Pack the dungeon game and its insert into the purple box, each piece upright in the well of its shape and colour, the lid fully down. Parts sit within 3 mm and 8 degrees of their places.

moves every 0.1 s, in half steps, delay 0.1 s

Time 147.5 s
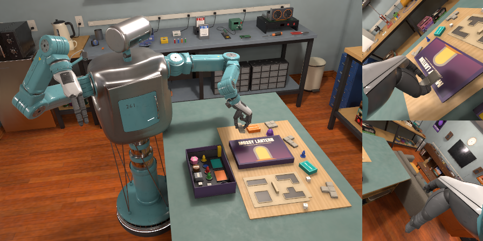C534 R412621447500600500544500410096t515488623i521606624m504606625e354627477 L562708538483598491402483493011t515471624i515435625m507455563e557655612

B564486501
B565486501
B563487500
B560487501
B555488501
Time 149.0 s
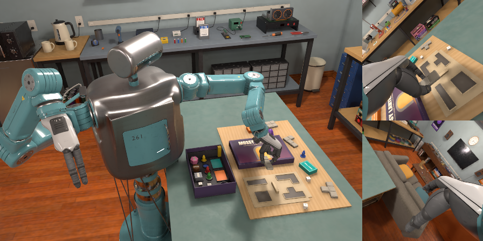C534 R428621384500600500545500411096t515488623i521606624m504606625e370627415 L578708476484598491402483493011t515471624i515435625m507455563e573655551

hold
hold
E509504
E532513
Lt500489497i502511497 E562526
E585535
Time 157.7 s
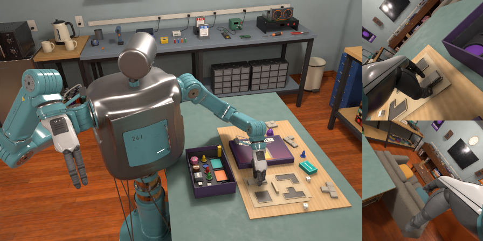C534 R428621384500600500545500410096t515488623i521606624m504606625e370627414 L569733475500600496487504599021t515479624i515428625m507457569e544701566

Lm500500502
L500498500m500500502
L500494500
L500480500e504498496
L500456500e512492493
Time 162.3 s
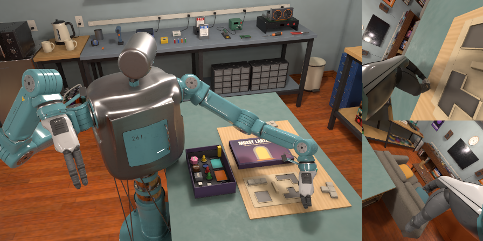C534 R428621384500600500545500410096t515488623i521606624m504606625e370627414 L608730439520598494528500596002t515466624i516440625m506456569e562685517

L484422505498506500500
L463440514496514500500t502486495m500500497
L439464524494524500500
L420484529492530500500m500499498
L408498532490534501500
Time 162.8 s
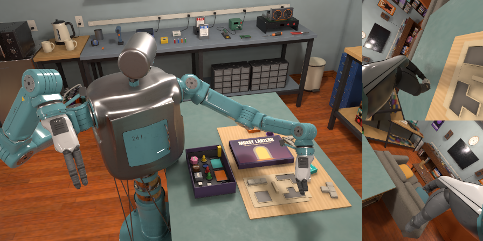C534 R428621384500600500545500411096t515488623i521606624m504606625e370627414 L601713442520597489537503593002t515465624i516440625m507456565e564684524

L404502532490536501500
L406502534490536501500
L406502534490536499500
L406502534490536501500
L406502534490536501500
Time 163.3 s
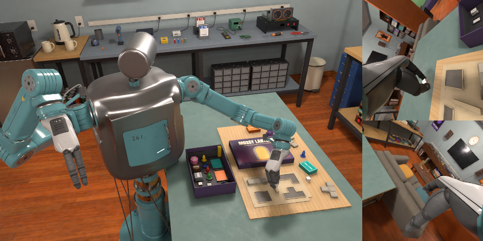C534 R428621384500600500545500411096t515488623i521606624m504606625e370627414 L577713450516596475564509577003t515465624i516440625m507455564e561691540

L408502534490536503500e480522533
L408502532490536503500
L408502530490536505500
L406502530492536506500
L406502532492536506500
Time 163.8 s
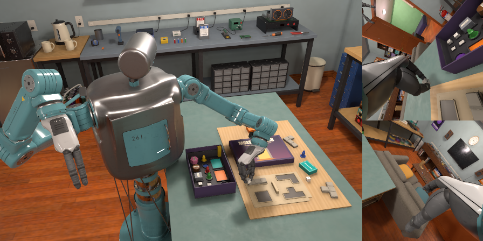C534 R428621384500600500545500410096t515488623i521606624m504606625e370627414 L552713458505593463584516552003t515465624i516440625m507455564e556696549

L408500534490536505500
L408500532490536505500
L410500530490534505500
L423506525492530504500
L445512519494524504500
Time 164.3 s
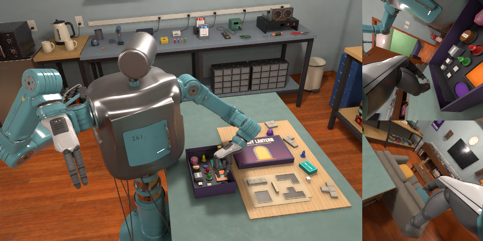C534 R428621384500600500545500410096t515488623i521606624m504606625e370627414 L527713466489589456595522521003t515465624i516440625m507455564e552700554

L467514512498514502500
L486508507500506502500
hold
hold
hold
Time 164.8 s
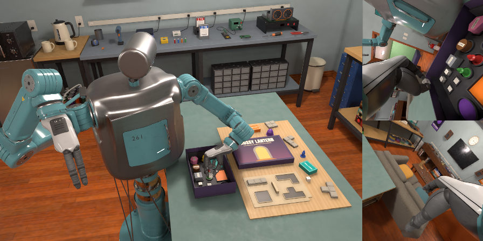C534 R428621384500600500545500410096t515488623i521606624m504606625e370627414 L518715469482588456597524509003t515465624i516440625m507455564e549702555

L500524496
L502548496502500500500
L502560496504500500500
L502556498
L502552500
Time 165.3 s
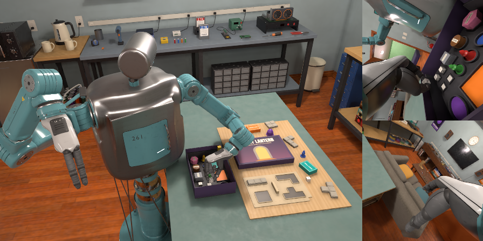C534 R428621384500600500545500410096t515488623i521606624m504606625e370627414 L519723468482588457597524510003t515465624i516440625m507455564e547703555

L502544500
L500530500
L500518500
L502508504
L502502506502498498500
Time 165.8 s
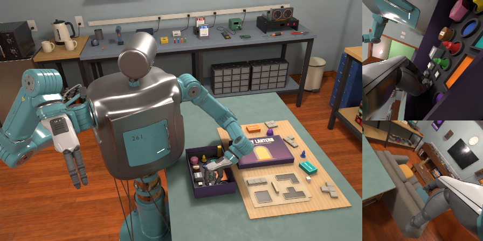C534 R428621384500600500545500410096t515488623i521606624m504606625e370627414 L519733468482589457597524510003t515465624i516440625m507455564e544706556

L502500502508498494500
L498502498513500489500
L498502496515500487500
L498502496517500487500
L498502494517500487500e508502467
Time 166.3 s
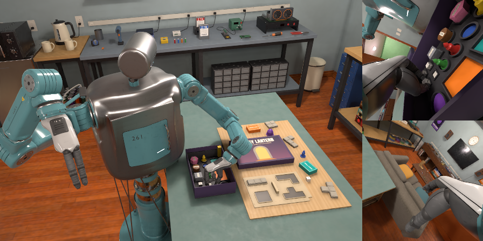C534 R428621384500600500545500410096t515488623i521606624m504606625e370627414 L519734468488593464598517512003t515465624i516440625m507455564e546705554

L496502494517500487500
L496500494517500487500
L496500496515500489500
L498500496510500493500
L498500498
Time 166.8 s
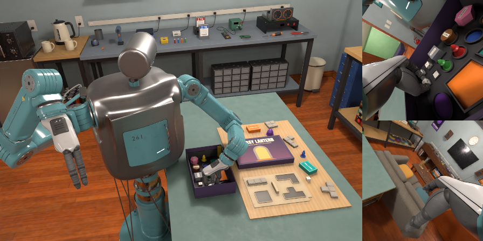C534 R428621384500600500545500410096t515488623i521606624m504606625e370627414 L519734468499598479599504513003t515465624i516440625m507455564e549704545

hold
hold
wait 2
Lt501493498i501508498
Lt500501500i500501500
Li500499500
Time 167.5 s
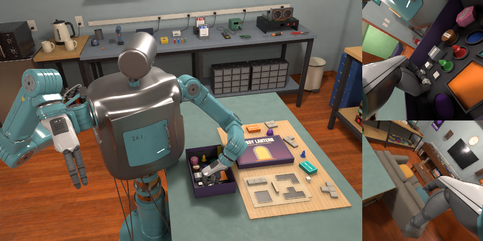C534 R428621384500600500545500410096t515488623i521606624m504606625e370627414 L518734467500598480599503514003t515466624i515439626m507455564e549704544

Lt500501500i500499500
Lt500501500i500498500
Lt500502500i500497500
Lt500506500i500495499m500500502
Lt500505500m500503504
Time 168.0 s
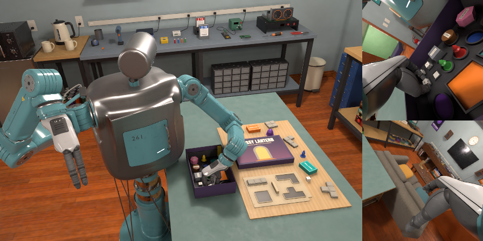C534 R428621384500600500545500410096t515488623i521606624m504606625e370627414 L518734467500598480599503514008t515469624i515436626m507455564e549704544

Li500498500m500501507
Lm500500504
Lm500500503
Lm500500502
L500498500m500500502
L500494500m500500502
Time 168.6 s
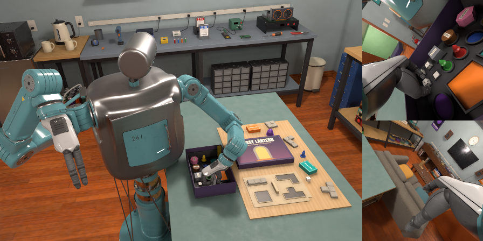C534 R428621384500600500545500410096t515488623i521606624m504606625e370627414 L518734467500598481599503514013t515473624i516433625m507457571e549704544

L500478500m500500502
L500452500m500500502
L502428500
L506416502
L524424503502494500500t500502501i499498500m499499501
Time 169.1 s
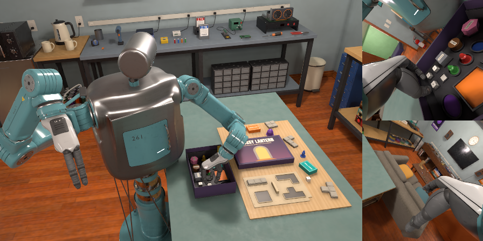C534 R428621384500600500545500410096t515488623i521606624m504606625e370627414 L519723467500598480599502514013t515473624i516433625m507457574e552702542

L550448503504482502500
L576472503504470502500t500502500i500499500e517478523
L592490504504464502500
L601498506506462502500
L603500506506462502500
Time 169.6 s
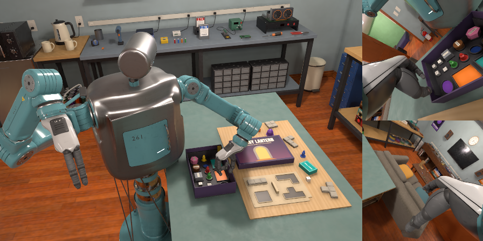C534 R428621384500600500545500411096t515488623i521606624m504606625e370627414 L536713469503599484594503535016t515475624i515431626m506456574e557696544

L603500508506462502500
L601502508504462502500
L603500506504462500500
L603500506506464500500
L603500506506462502500
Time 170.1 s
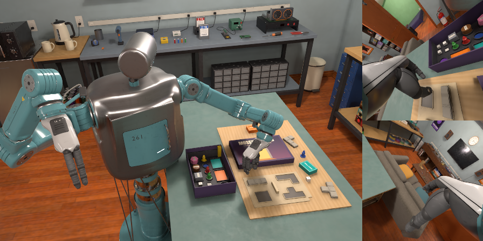C534 R428621384500600500545500411096t515488623i521606624m504606625e370627414 L563713471505599490576502565017t515476624i515431626m506456574e560690551

L603500506504462502500
L603500506504462502500
L603500506502462504500
L603500506502462504500
L603500506504462502500
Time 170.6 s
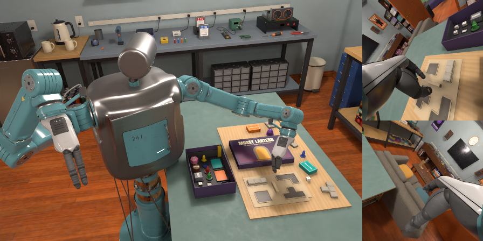C534 R428621384500600500545500410096t515488623i521606624m504606625e370627414 L590713473503600495550502587017t515476624i515431626m506456574e564685550

L603500506504462502500
L605500506502462502500
L598502504502464502500
L590508502504464504500
L568522502504472502500
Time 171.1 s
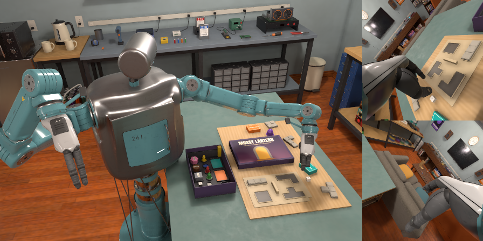C534 R428621384500600500545500410096t515488623i521606624m504606625e370627414 L616713475500600499518501598017t515476624i515431626m506456574e568679541

L542538501
L520538501500496498500
L506520500
hold
hold
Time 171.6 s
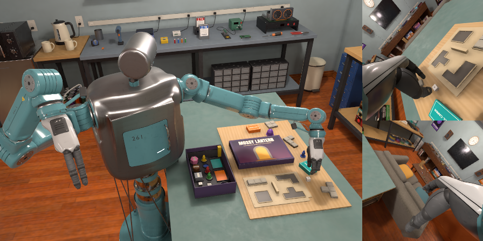C534 R428621384500600500545500410096t515488623i521606624m504606625e370627414 L624720475499600500508500600017t515476624i515431626m506456574e569677534

hold
L502512500500492500500
L502524500500484500500
L500534500500480498500
L498536498500478498500
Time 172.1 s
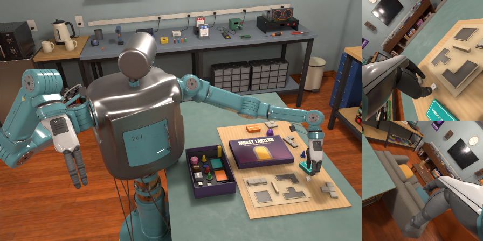C534 R428621384500600500545500410096t515488623i521606624m504606625e370627414 L624723475500600500501500600017t515476624i515431626m506456574e568678535

L498534498500480500500
L500530500500486500500t501497500i500503500
L500532500t500492500i500509500
L500532500500498500500t500498500i500503500
L500520500t500493499i500507498m500500498
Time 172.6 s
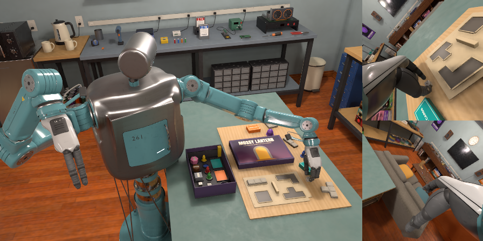C534 R428621384500600500545500410096t515488623i521606624m504606625e370627414 L624732475500600500489500599010t515471624i516436626m506456574e566684539

L500508500t500497500i500505500m501500500
hold
L500500500i500500499m500500501
Lt501493498i501506497m500500498
Lt501487496i502511496m500500497
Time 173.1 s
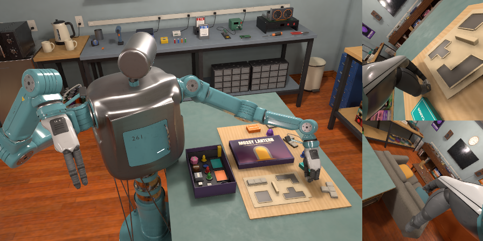C534 R428621384500600500545500410096t515488623i521606624m504606625e370627414 L624734475500600500489500599006t515469624i516440625m506456574e565685538

Lt501486495i502512496m500500497
L500484500t501486495i502513495m500500497
L500454500i502514495m500500497
L500428500t501487496m500500497
L496414500m500500497
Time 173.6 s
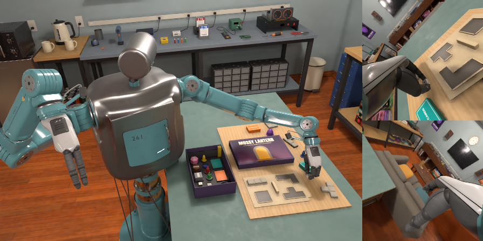C534 R428621384500600500545500410096t515488623i521606624m504606625e370627414 L624728475500600500489500599003t515467623i516441625m507456569e566683539

L480422499500506500500
L456446501496518498500m500500497
L432472502494528498500
L416488505494534498500m500500497
L410498506494538496500
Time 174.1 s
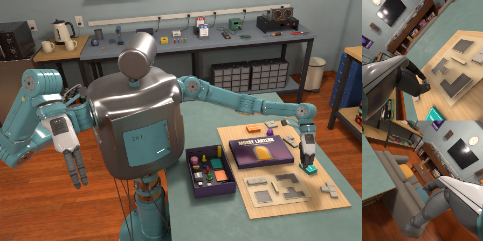C534 R428621384500600500545500411096t515488623i521606624m504606625e370627414 L614713475502600497503503600003t515467624i516441625m507456565e567681546

L410502504492540497500
L410502502492540498500t502486496m500499499
L410502504492538498500
L408502504492538498500
L408502502492538498500
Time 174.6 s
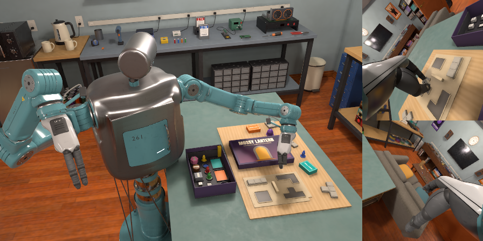C534 R428621384500600500545500410096t515488623i521606624m504606625e370627414 L590713476504599490536508593004t515467624i516441625m507455563e562686556

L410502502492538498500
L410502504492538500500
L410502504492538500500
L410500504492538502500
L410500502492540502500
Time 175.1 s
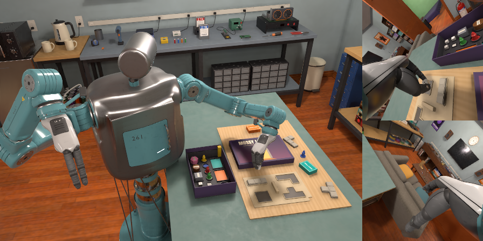C534 R428621384500600500545500410096t515488623i521606624m504606625e370627414 L566713476500598481566514574004t515467624i516441625m507455563e557691561

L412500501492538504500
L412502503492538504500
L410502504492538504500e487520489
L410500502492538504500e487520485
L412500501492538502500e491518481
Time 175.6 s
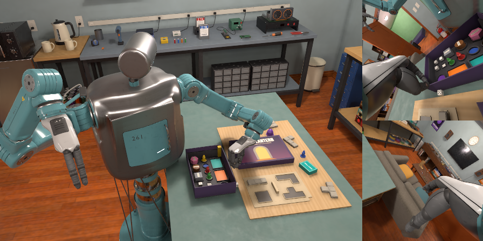C534 R428621384500600500545500410096t515488623i521606624m504606625e370627414 L542713476490597476586520546000t516460622i517449622m507455563e553696560

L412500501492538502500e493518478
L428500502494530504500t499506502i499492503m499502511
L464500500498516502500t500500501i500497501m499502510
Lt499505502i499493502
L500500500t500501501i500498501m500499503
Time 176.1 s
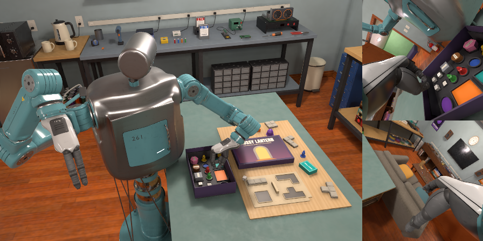C534 R428621384500600500545500410096t515488623i521606624m504606625e370627414 L526713477483595475595523523000t516461623i517445624m506457572e552700555

Lt500495499i500504499m500500499
L500500500t500504501i499497501m500500501
L510500501504494500500t500511501i499490501
L524500503508484498500t500514501i499487501
L538500504510476497500
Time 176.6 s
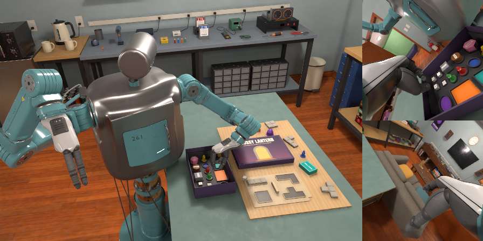C534 R428621384500600500545500410096t515488623i521606624m504606625e370627414 L527713477484596476594522526006t515469625i516437625m506457574e552699555

L544500503512472497500
L548500503514470495500
L550500503516468495500
L550500503516468495500
L550498503514468495500
